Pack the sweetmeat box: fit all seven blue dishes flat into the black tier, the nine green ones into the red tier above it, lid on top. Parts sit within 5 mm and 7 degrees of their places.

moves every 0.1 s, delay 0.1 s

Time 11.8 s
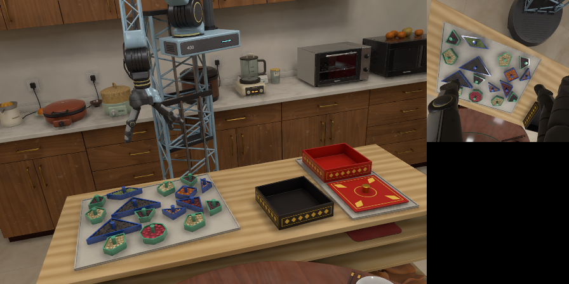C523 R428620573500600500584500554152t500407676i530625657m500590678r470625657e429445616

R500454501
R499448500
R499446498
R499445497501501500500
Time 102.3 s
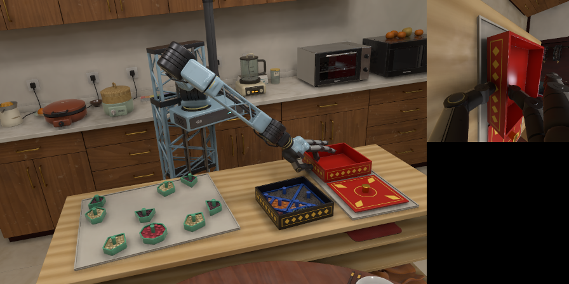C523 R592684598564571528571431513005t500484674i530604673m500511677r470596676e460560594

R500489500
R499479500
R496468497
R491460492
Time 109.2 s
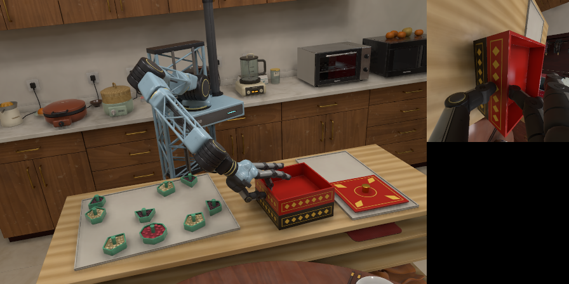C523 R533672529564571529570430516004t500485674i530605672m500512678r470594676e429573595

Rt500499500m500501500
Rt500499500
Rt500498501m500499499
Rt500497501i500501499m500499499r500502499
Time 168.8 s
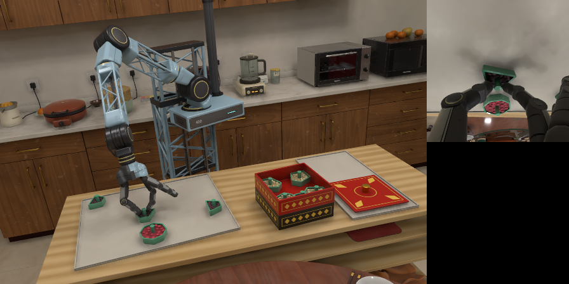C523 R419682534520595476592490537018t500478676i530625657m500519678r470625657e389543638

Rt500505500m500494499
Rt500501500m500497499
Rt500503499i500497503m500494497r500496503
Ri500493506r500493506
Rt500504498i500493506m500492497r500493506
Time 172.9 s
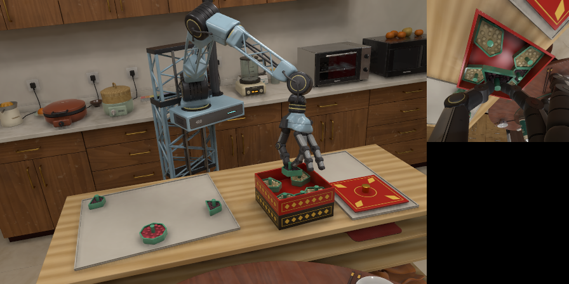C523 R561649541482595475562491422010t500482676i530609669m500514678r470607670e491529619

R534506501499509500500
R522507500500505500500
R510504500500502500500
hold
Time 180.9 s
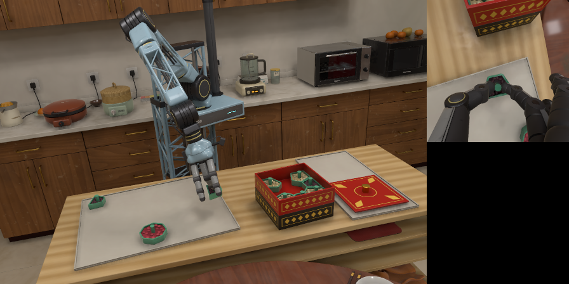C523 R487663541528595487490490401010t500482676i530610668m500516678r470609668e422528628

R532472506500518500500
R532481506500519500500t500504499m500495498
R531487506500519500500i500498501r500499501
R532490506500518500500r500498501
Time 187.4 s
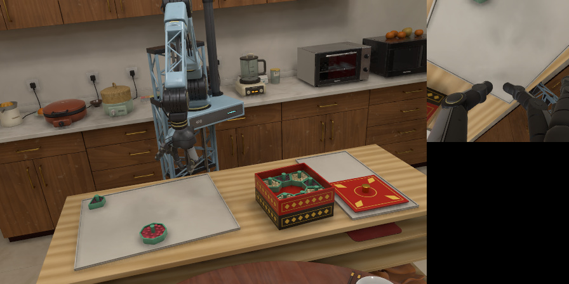C523 R457656559500599513426491566021t500477676i530624657m500521678r470624657e464511638

R446500505504512496500
R445501504504512496500
R445501505504512496500e469510492
R446500505504513495500e467511493
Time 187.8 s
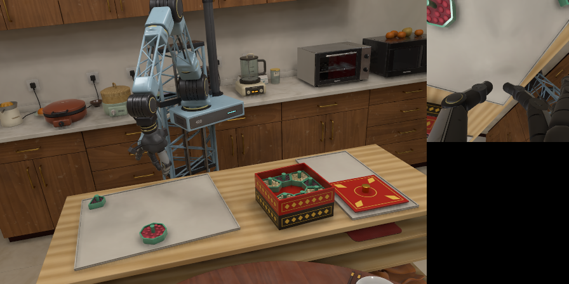C523 R430656561510598519440491579021t500477676i530624657m500521678r470624657e449515634

R445500505503513495500e468512493
R445501505503512495500e469514493
R446501505503512495500e467516493
R445501505503513495500
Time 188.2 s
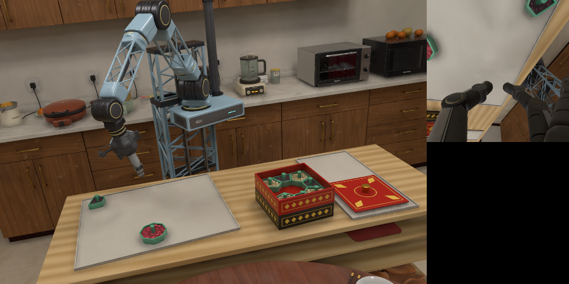C523 R410656562520596521453490588021t500477676i530624657m500521678r470624657e439519631

R445503505502513495500
R446506506502512495500
R446509506502512494500
R448515505501512494500
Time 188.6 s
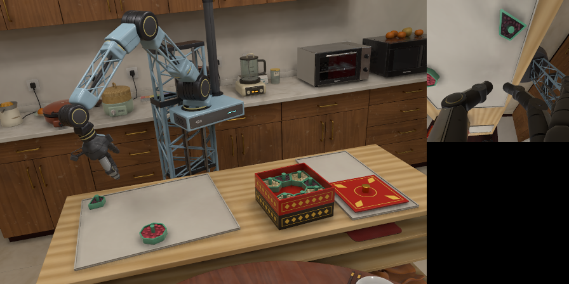C523 R386657564531593520470490595021t500477676i530625657m500521678r470624657e424527628

R451522505500511495500e460530496
R460529505500509496500e463531496
R470534504500507497500e470530494
R483532502500504499500e481524494
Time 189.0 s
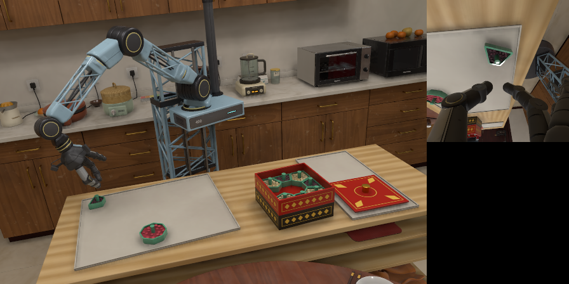C523 R367668565541590516484490598021t500477676i530625657m500521678r470624657e408541624

R493525501500502500500
R499513500
hold
hold
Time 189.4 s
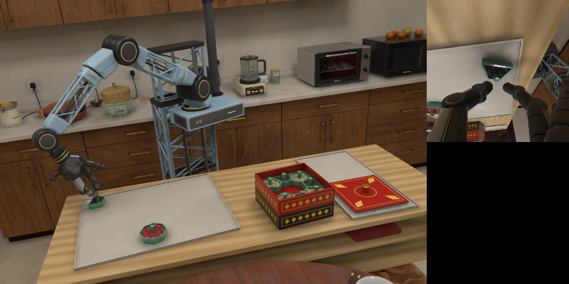C523 R364677565542589515487490599021t500477676i530625657m500521678r470624657e402549622

hold
R500506500
R500511500
R500513500
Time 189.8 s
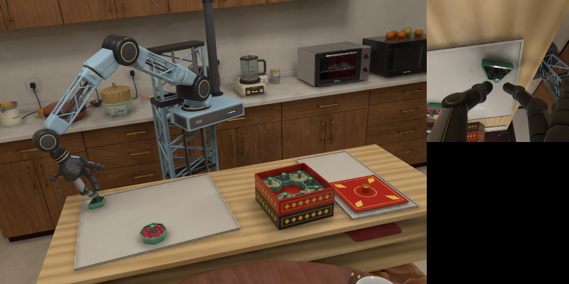C523 R364678565542590515487490599021t500477676i530625657m500521678r470624657e402549622

R500512500
R500507501
hold
hold
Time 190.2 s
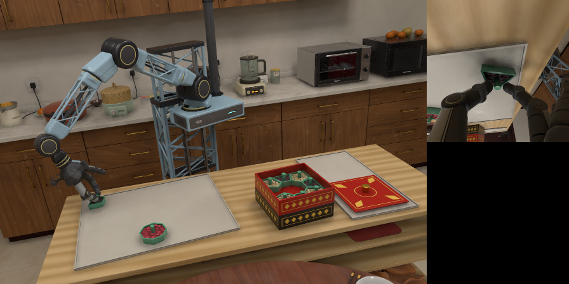C523 R364682565542590515487490599020t500477676i530625657m500521678r470624657e401552620

Rt500502500m500498500
Rt500505500m500494500
hold
Rt500505500m500494500
Rt500499500m500494500
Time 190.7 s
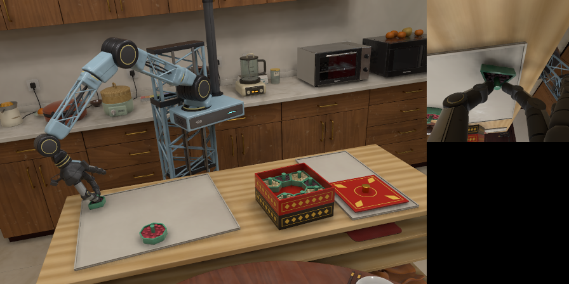C523 R364682565542590515487490599013t500480676i530625657m500517678r470624657e401551621

Rt500501500m500497499
Rt500504498i500495504m500494497r500495504
Ri500493506r500493506
Rt500506498i500493506m500494497r500492506
Rt500504499i500492506m500495498r500492506
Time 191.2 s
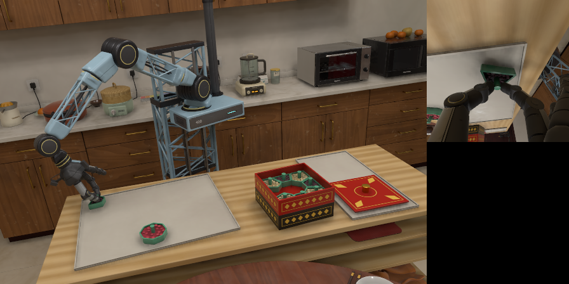C523 R364682565542590515487490599010t500481676i530621660m500514678r470621660e401551620

Ri500493505r500493505
Ri500494504r500495504
hold
R500498500
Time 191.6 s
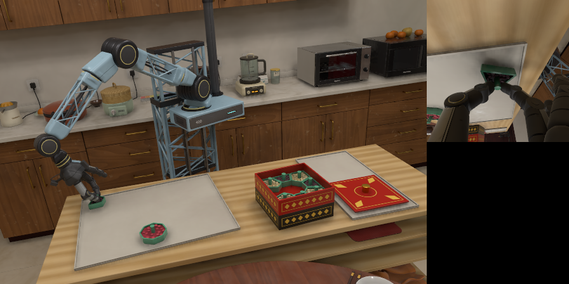C523 R364682565542590515487490599010t500482676i530613666m500515678r470612667e401551620

R500488500
R501476500
R504463499
R508455498
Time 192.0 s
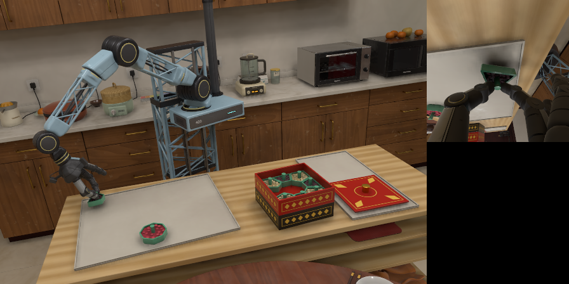C523 R364677565542590515487490599010t500482676i530611667m500515678r470611668e402549622

R518452496500499500500
R529455494500498500500e522470511
R540464491500498500500e524473509
R546473489500497500500t500504499i500498501e526477505
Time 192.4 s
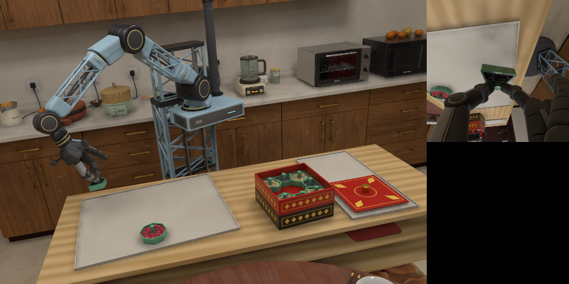C523 R372658564541590515486490599010t500482676i530611667m500515678r470611668e410536627

R551482488501497499500t500505499i500497502m500494498r500499500
R553488487501497499500i500497502r500499501
R554494488500497499500i500497502r500498501
R554497488500496500500r500497502
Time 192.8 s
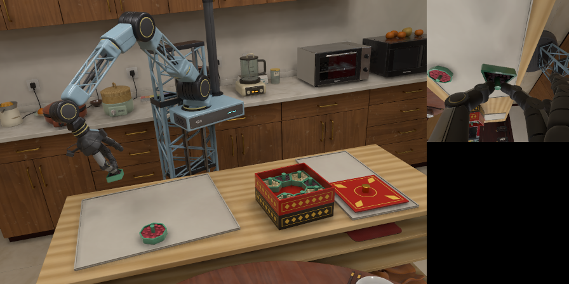C523 R396649559541590517481490598010t500482676i530608669m500515678r470610668e425526629

R554498488500496500500r500499500
R555499487500497499500r500498501
R554500487500497499500e520494498
R554500488500497500500e519495498
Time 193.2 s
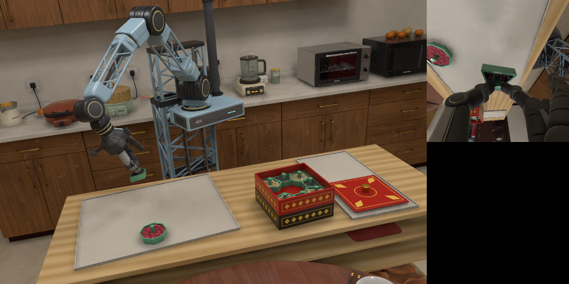C523 R417649555540590519477490597009t500482676i530607670m500515678r470608670e433523628

R554499487500497500500
R555499488500497500500
R555500487500497499500
R555500487500497499500
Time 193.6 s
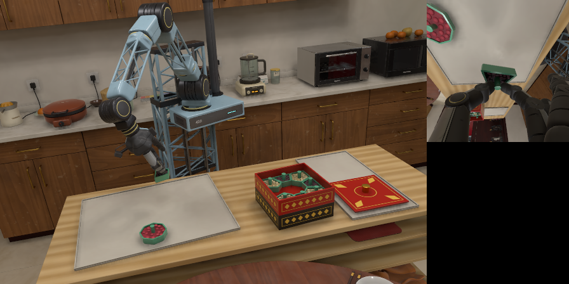C523 R440649550539590521472490596009t500482676i530607670m500515678r470607670e443521627

R554500487500497500500
R554499488500497500500
R554499488499497500500
R554500488499497499500e518503493
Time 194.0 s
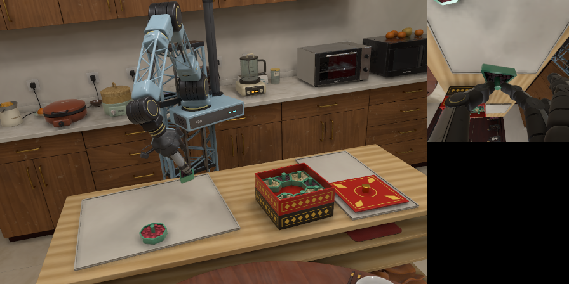C523 R464649546538590523468489594009t500482676i530607670m500515678r470607670e453522624

R555500488500497499500e517505492
R554500488500497500500e519507491
R555500487500497500500
R554500488500497500500
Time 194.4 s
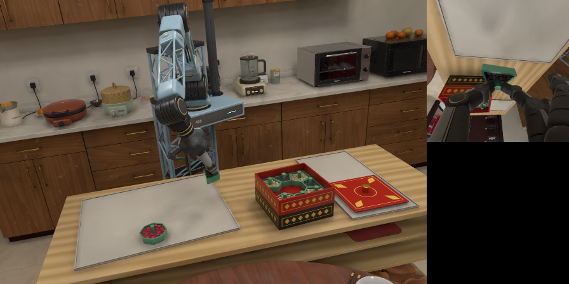C523 R488649541537590525463490592009t500482676i530607670m500515678r470607670e462524621

R554500487499497499500
R554500487499497499500
R554499488500497500500
R554500488500497500500
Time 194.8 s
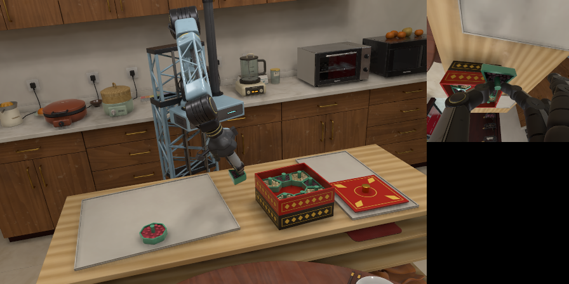C523 R512649536536590526459490591009t500482676i530607670m500515678r470607670e472529617

R552501489499497499500
R547502490499498499500
R536505492
R525507494500499499500e508511492
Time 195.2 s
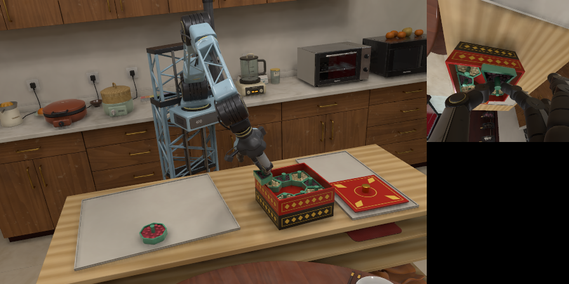C523 R534650532534590528455490589009t500482676i530607670m500515678r470607670e483535612

R512505497e502507495
Re499501499
R500499501499500500500
hold
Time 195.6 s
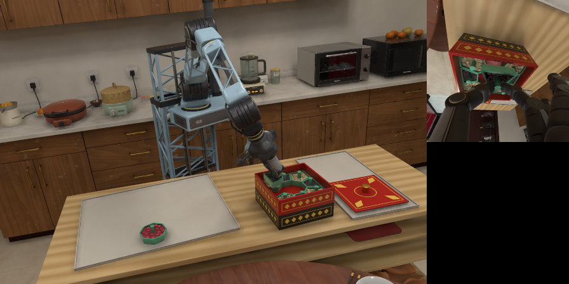C523 R541652531535589529454490588010t500482676i530607670m500515678r470607670e486539610

R499500500
R499503500498500500500
R498506501497501501500
R499512502
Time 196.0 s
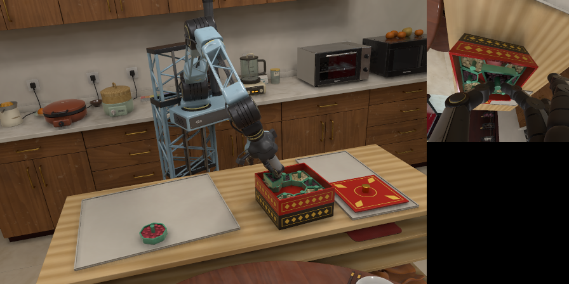C523 R541652531535590527454491588010t500482676i530607670m500515678r470607670e486538610

R500518501499500500500
R500520499
R500517500
R500515501
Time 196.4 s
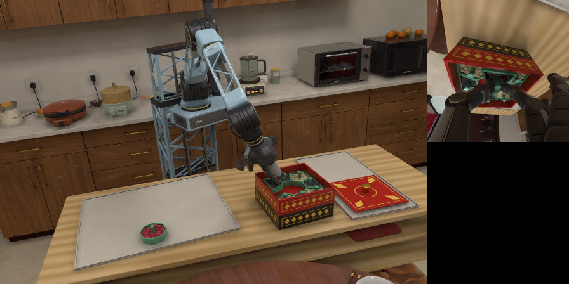C523 R541659531534590525454493589010t500482676i530607670m500515678r470607670e486539609

R500514501
R500512500
R500511500
R500507500
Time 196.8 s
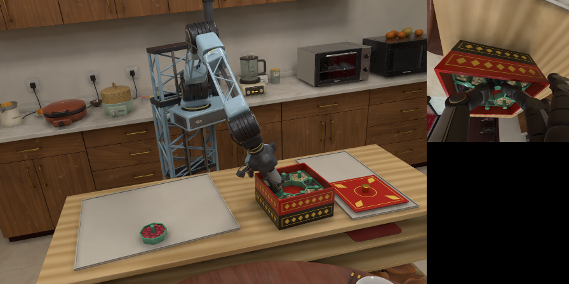C523 R541665531534590525454493589009t500482676i530607670m500515678r470607670e487542607

hold
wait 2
Rt500503499m500496499
R500499500t500501500m500498500
R500497500t500499500m500501500
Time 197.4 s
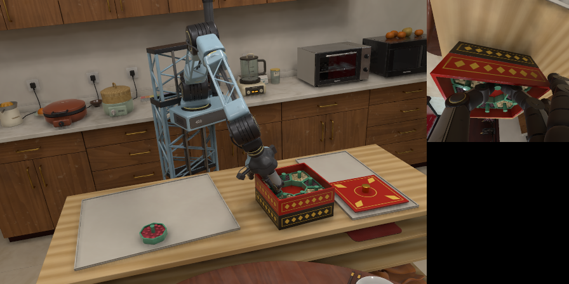C523 R541667531534591525454493589010t500482676i530607670m500515678r470607670e487543607

R500494500
R500486500t500499500
R497478500500500501500t500499500m500501500
R483477497499498504500t500497500i500505497m500503500r500505497
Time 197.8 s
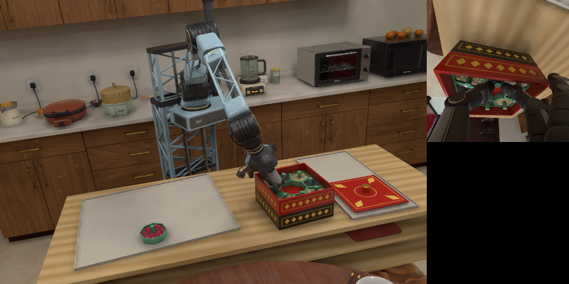C523 R541664531534590525454493589012t500481676i530607670m500516679r470607670e487541608

R467481494497496506500t500496500i500511493m500505500r500511492e492489507
R454489491496496508500i500513491r500514490e489492505
R448493490496495509500t500498499i500511491r500512491
R448497490496494510500i500507494r500508494
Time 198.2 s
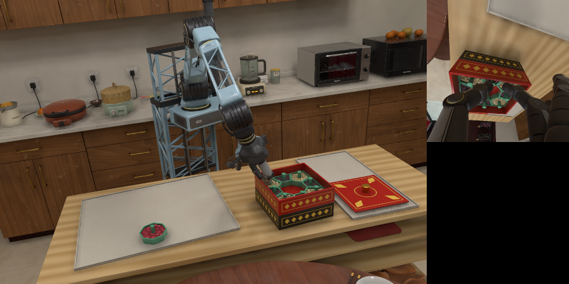C523 R528656528526594522451493587019t500478677i530616664m500520678r470616664e484537611

R447499490496495510500i500505496r500504496
R446500490495495510500r500502498
R446500490495494510500i500501499r500501499
R447500490495494510500r500505496
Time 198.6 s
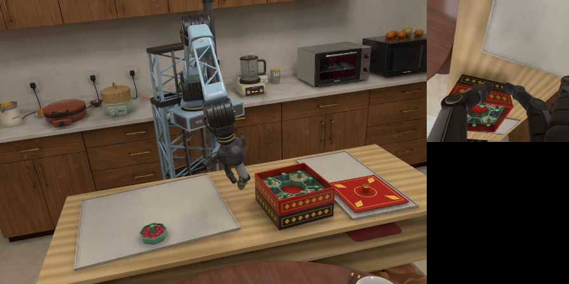C523 R505656523512598517446492584021t500477676i530624657m500521679r470622660e481535612

R447500490494495510500e491495503
R447500490494495510500i500503497r500502498
R447500490494495509500
R448502490494495509500
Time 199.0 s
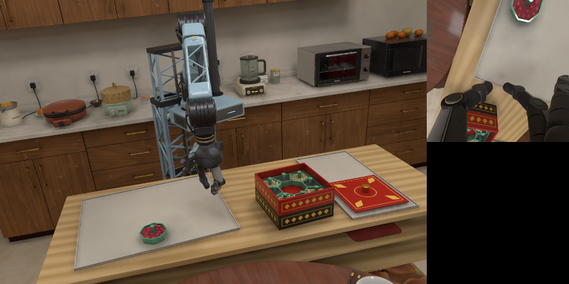C523 R481655517498600509440491579021t500477676i530621660m500521679r470625656e477533613

R446502490494494509500
R446504490493494509500
R447508490493495509500e491499500
R449515491493495509500i500504496e491503497
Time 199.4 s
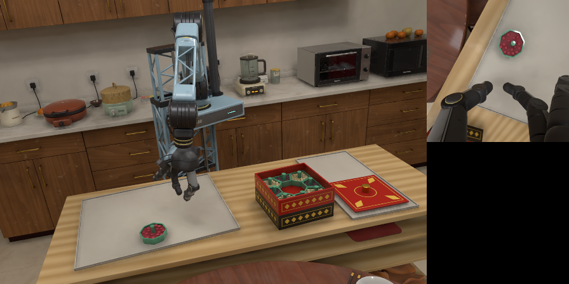C523 R458657512486599500434491575021t500477676i530622660m500521679r470625657e474532613

R452521491493495508500e492507494
R460529493494496507500e494511490
R470535495495497506500i500503497
R483533496
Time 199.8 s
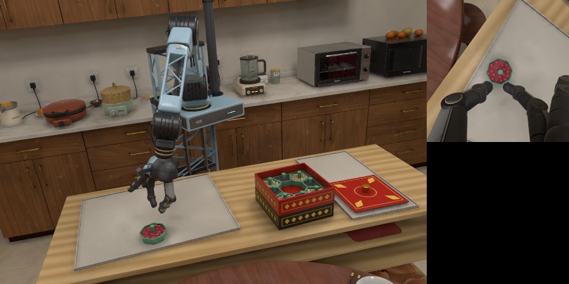C523 R438665508475596490430490571021t500477676i530622660m500521679r470625657e469535611

R493527499
R498515500499500501500
Ri500503497
hold
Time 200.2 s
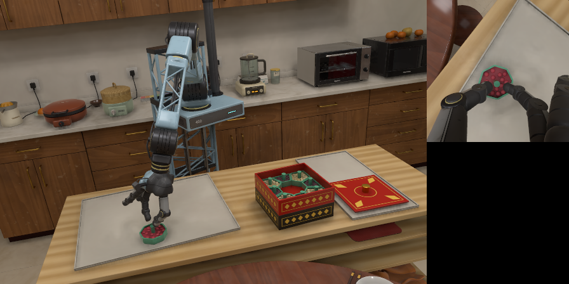C523 R433676507473595487430490570021t500477676i530621660m500521679r470625657e469540606

hold
R499506499i500503497
R498511499
R498513499499500500500
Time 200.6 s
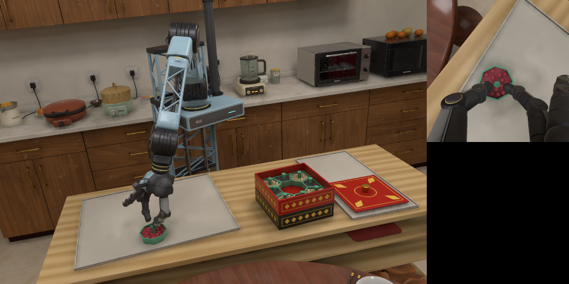C523 R432677506472595486430490570021t500477676i530620661m500521679r470625657e470541606

R500512500i500503497
R501508500
Ri500503497
Ri500507494
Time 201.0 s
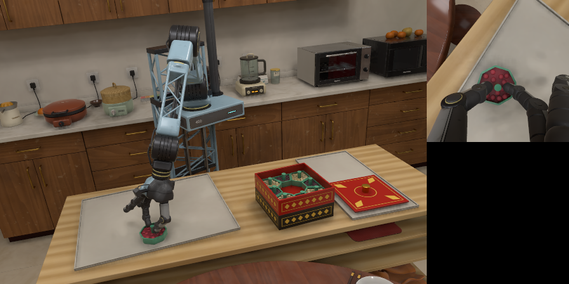C523 R432682506473595486430490570020t500477675i530618663m500521679r470625657e470543604

Rt500502501m500495500
Rt500504501m500494500
Rm500494499
Rt500505500m500494500
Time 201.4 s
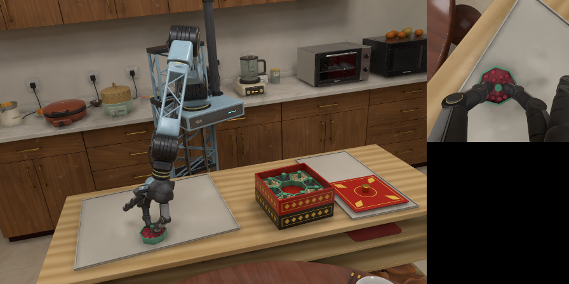C523 R432682506473595485430490570016t500479676i530624658m500518679r470625657e470543604

Rt500506500m500499500
Rt500506500
Rt500503499i500499500m500494498r500499501
Rt500503498i500496504m500490496r500494505
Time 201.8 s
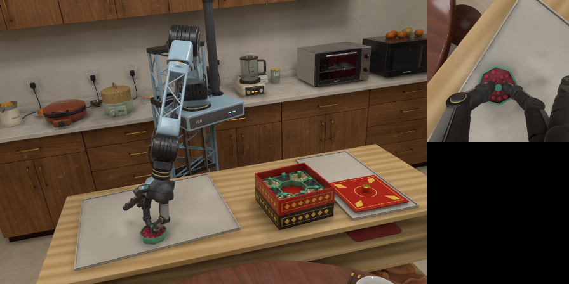C523 R432682506473595485430490570011t500483677i530625657m500517679r470625657e470543604

Ri500493506m500489496r500493506
Rt500505498i500494505m500489496r500493506
Ri500495504m500490497r500492506
Ri500496503r500492506
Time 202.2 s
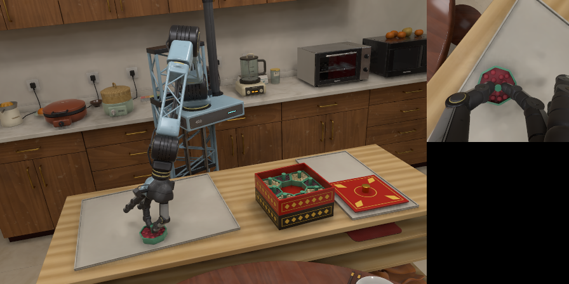C523 R432682506473595486430490570010t500483676i530617663m500516679r470618663e470543604

hold
R500494500i500497502r500494504
R500483500i500497502
R502469501i500496502e498484512
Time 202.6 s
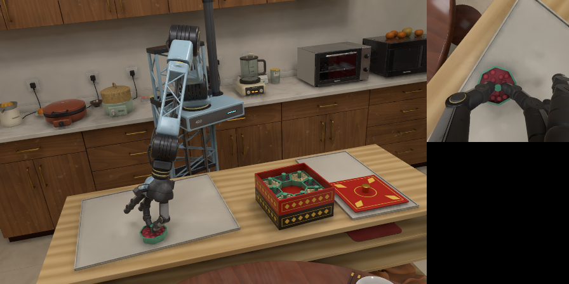C523 R432681506473595486430490570009t500482676i530613666m500515679r470610669e470543604

R505457501500499500500i500496502r500497502e499478517
R512451503500498500500i500496503r500497502e504475520
R523452505501497500500i500494503e509474522
R535459507501496500500e514476522
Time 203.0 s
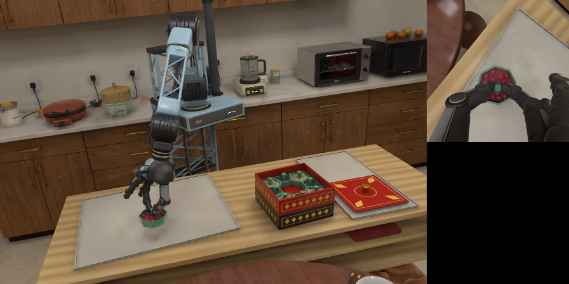C523 R436662507473595485428491569009t500482676i530609669m500515679r470606671e470534611

R543469509500495501500i500498501e518479521
R549478511500495501500i500499500
R552485511501494500500
R553491511501494500500
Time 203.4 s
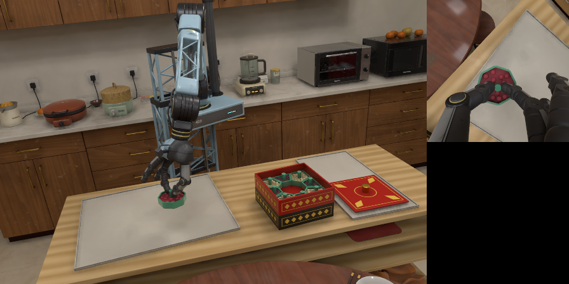C523 R455650512473595483423490563009t500482676i530604671m500515679r470605671e477525621

R554496511500494500500
R555498512500494499500e518493511
R554499512501493499500e516495510
R553499511501493500500e518496509
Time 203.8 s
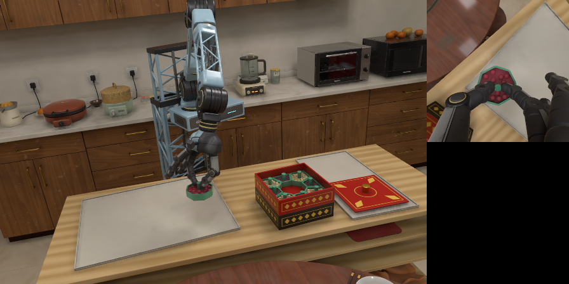C523 R478649517476595481418490556009t500482676i530603672m500515679r470605671e486521627

R555500511500494500500e520497509
R555500512500494500500e519498509
R554500512500493499500
R555500512500493499500
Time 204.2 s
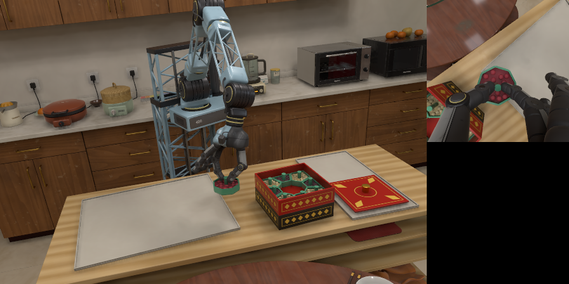C523 R502649523477595478412490547009t500482676i530603672m500515679r470605671e494519632

R555500512500494500500
R554500511500494500500
R554500511500493499500
R553499512501493499500e517503504
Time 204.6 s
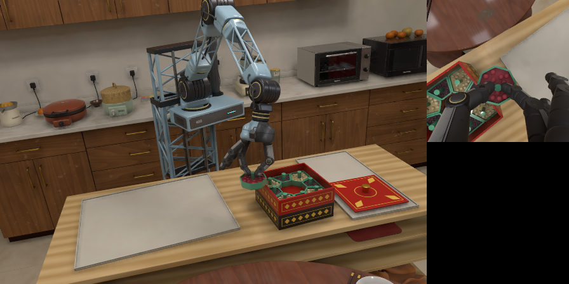C523 R525649529480595476408490539009t500482676i530603672m500515679r470605671e504520635

R554499512500494500500e517505503
R553500511500494500500e518506503
R550501511500494500500e519507503
R542503509500495499500e516506501
